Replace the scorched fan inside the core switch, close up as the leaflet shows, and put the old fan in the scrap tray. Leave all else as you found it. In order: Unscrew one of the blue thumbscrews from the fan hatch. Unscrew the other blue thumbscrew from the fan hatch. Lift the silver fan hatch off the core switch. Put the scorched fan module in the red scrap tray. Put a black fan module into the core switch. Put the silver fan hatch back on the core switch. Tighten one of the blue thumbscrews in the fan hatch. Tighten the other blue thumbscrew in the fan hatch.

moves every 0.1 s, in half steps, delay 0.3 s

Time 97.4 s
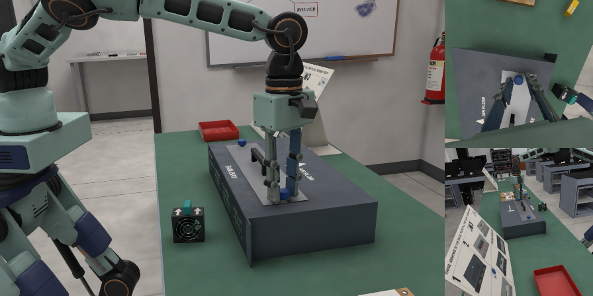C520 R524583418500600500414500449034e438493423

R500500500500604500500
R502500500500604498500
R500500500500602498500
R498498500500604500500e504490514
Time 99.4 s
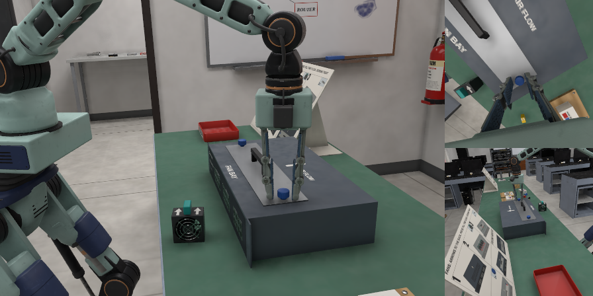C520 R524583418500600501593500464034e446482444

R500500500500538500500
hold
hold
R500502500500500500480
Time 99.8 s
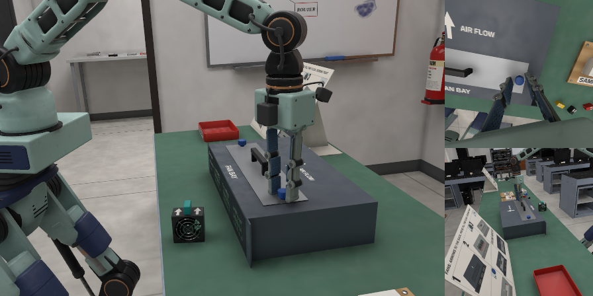C520 R524583418500600500555500417034e448482447

hold
hold
hold
hold
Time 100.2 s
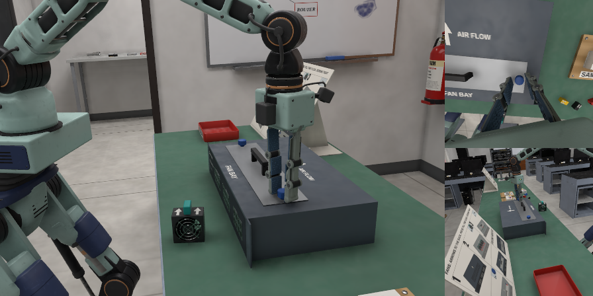C520 R524583418500600500552500414030e448481448

hold
R498500502500476500500
R498500502500432500490
R498500502500402502500e488502474
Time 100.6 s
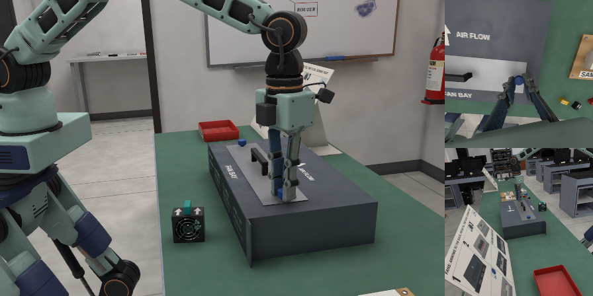C520 R524583417500600500552500414021e448481448

R498500502500394502500
R498500502502390502500
R498500502502392502500
R498500502503392504500
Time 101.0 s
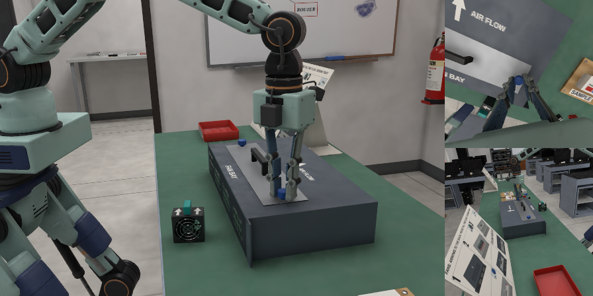C520 R524583417500600499583499444020e446481445

R498500502501392504500
R498502502501390504500
R498502502501392504500e492516473
R498502502501392504500
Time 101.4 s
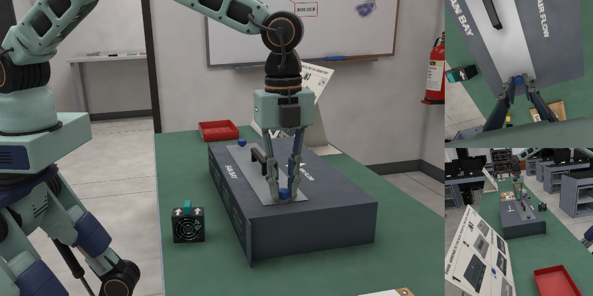C520 R524583417501600500598499522020e444482440

R498502502500392502500
R498502502500392502500
R498502502501392504500
R498502502500392502500
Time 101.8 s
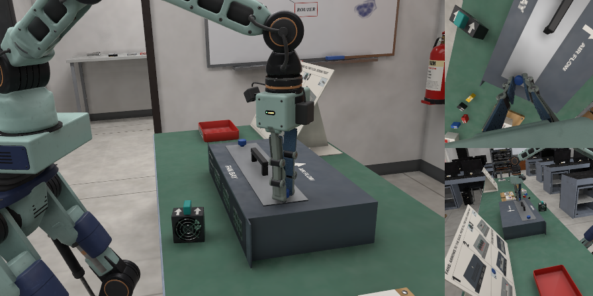C520 R524583417501600500550500586020e442484435

R498502502500394502500
R498502502500392502500e492516477
R498504502500392502500
R498504502500394502500
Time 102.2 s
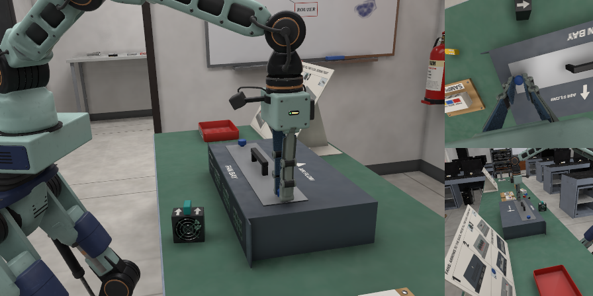C520 R524582417500600500471500596020e441487431

R498504502500392502500
R498504502500392502500
R498504502501394504500e495522483
R498504502501392504500
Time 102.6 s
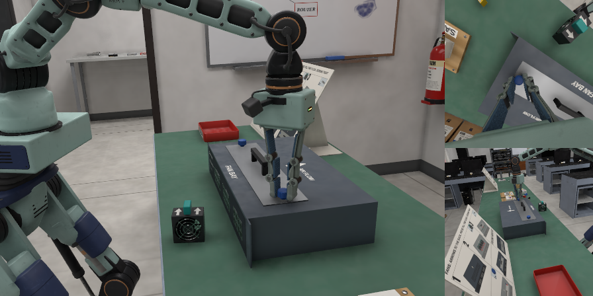C520 R524582417501600500411501545020e439489427

R498504502503394504500
R498504502500418502500
R498504502500460502500
hold
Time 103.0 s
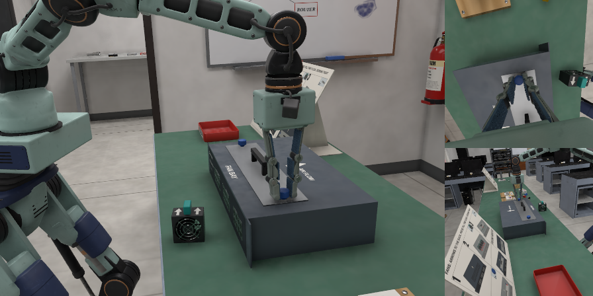C520 R524582417501600499406500465020e438493423

hold
R500500500500500500500
hold
hold
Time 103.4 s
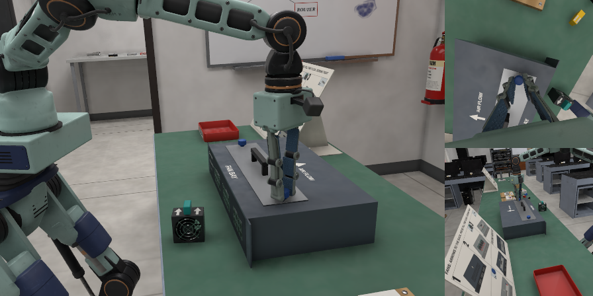C520 R524582417501600500426500433020e437494422

hold
R500500500500500500513
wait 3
R500500500500502500500
R500502500500514502500
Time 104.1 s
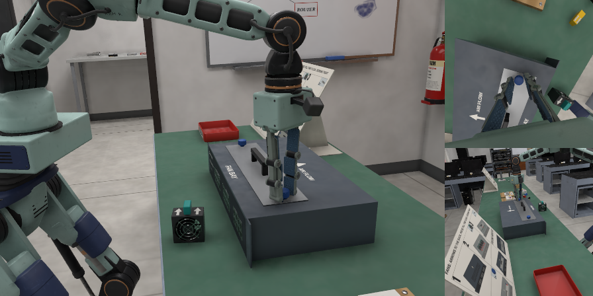C520 R524582417501600500426500433033e437494422

R500504500500530502500
R500504500500558500500
R500500500500586498500
R500498502500600498500
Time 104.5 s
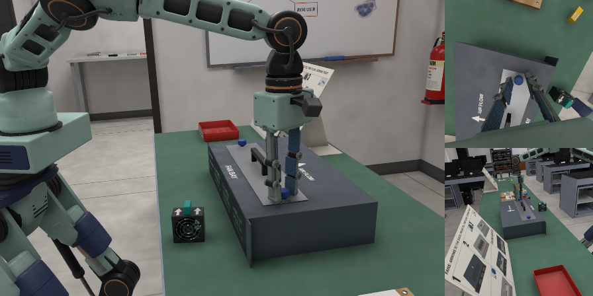C520 R524582417500600500421500438034e438494422

R500498500500604500500e506490513
R500500500500604500500
R500500500500604498500
R500498500500602498500
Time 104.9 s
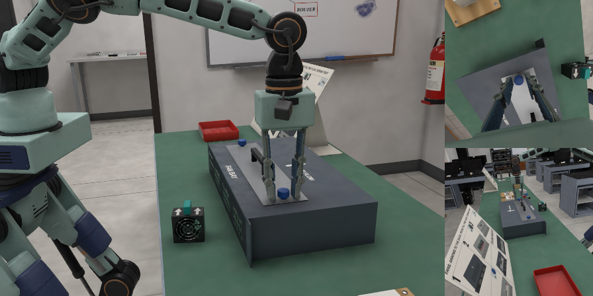C520 R524583417500600500400500509034e439491425

R500500500500604500500
R502500500500604500500
R500500500500604498500e506490513
R498500500500602498500
